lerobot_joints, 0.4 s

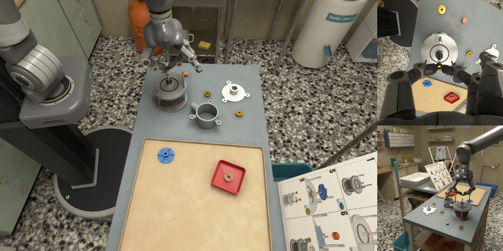R joints 26 1 22 116 -22 74 -31, 475 -33 1029, 0 0 -100, 99 11 0, 9, tips 0 -19 159, 30 99 175, 0 13 160, -30 99 175. Torso joints 676. Camera 476 -603 1563, 6 53 -85, 99 -14 -2
{"j1.pos": 26.1, "j2.pos": 1.2, "j3.pos": 22.0, "j4.pos": 115.7, "j5.pos": -21.6, "j6.pos": 74.4, "j7.pos": -31.0, "grip.pos": 6, "thumb_x.pos": 0.0, "thumb_y.pos": -18.9, "thumb_z.pos": 158.7, "index_x.pos": 30.3, "index_y.pos": 99.1, "index_z.pos": 175.1, "middle_x.pos": 0.0, "middle_y.pos": 13.1, "middle_z.pos": 160.2, "ring_x.pos": -30.3, "ring_y.pos": 99.0, "ring_z.pos": 175.1, "t1.pos": 675.7}

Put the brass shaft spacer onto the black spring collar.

{"j1.pos": 25.7, "j2.pos": 2.5, "j3.pos": 22.0, "j4.pos": 117.9, "j5.pos": -20.7, "j6.pos": 70.1, "j7.pos": -28.8, "grip.pos": 0, "thumb_x.pos": 0.0, "thumb_y.pos": -12.5, "thumb_z.pos": 155.1, "index_x.pos": 30.3, "index_y.pos": 98.9, "index_z.pos": 175.2, "middle_x.pos": 0.0, "middle_y.pos": 2.8, "middle_z.pos": 154.7, "ring_x.pos": -30.3, "ring_y.pos": 98.8, "ring_z.pos": 175.2, "t1.pos": 675.8}
